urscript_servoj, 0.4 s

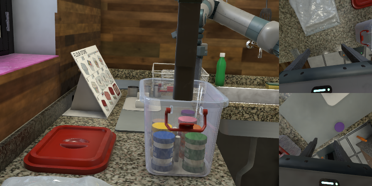R joints 119 43 -109 131 -73 78 -60, 446 -185 156, 0 0 -100, -62 -78 0, 66. L joints 148 72 -125 95 -72 109 -159, 481 556 310, 0 0 -100, 0 -100 0, 128. Torso joints 629. Base. Camera 485 1005 392, 13 -96 -23, -99 -14 4
servoj([2.0771, 0.7576, -1.9021, 2.2811, -1.2724, 1.3575, -1.0410]) # right
rq_move(123) # right
servoj([2.5772, 1.2504, -2.1783, 1.6527, -1.2529, 1.9049, -2.7770]) # left
rq_move(0) # left
set_torso([0.629])
set_base([0.000, 0.000, 0.0000])

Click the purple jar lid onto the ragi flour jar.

servoj([1.9734, 0.9601, -2.0208, 2.3377, -1.4905, 1.3284, -1.1461]) # right
set_base([0.000, 0.000, 0.0003])
